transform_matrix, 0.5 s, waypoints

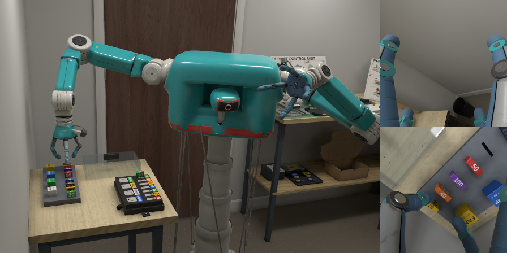R 303 -550 78, 0 0 -100, 45 -89 0, 37, tips 0 -25 123, 94 0 110, 0 25 123, -91 0 113. L 461 188 420, 82 -57 -11, -57 -82 -5, 126, tips 0 73 123, 73 0 123, 0 -73 123, -73 0 123. Base. Camera 1643 71 705, -94 -11 -33, -14 99 5
right matrix: 0.892 0.452 -0.004 0.303 0.452 -0.892 -0.001 -0.550 -0.004 -0.001 -1.000 0.078; gripper: 0.037; thumb: 0.000 -0.025 0.123; index: 0.094 0.000 0.110; middle: 0.000 0.025 0.123; ring: -0.091 0.000 0.113
left matrix: 0.057 -0.573 0.818 0.461 -0.106 -0.818 -0.566 0.188 0.993 -0.055 -0.108 0.420; gripper: 0.126; thumb: 0.000 0.073 0.123; index: 0.073 0.000 0.123; middle: 0.000 -0.073 0.123; ring: -0.073 0.000 0.123
base: 0.000 0.000 0.000

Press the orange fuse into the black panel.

right matrix: 0.896 0.445 -0.005 0.303 0.445 -0.896 -0.001 -0.546 -0.005 -0.002 -1.000 0.046; index: 0.097 0.000 0.108; ring: -0.095 0.000 0.109
left matrix: 0.056 -0.573 0.818 0.461 -0.106 -0.818 -0.566 0.188 0.993 -0.055 -0.107 0.419
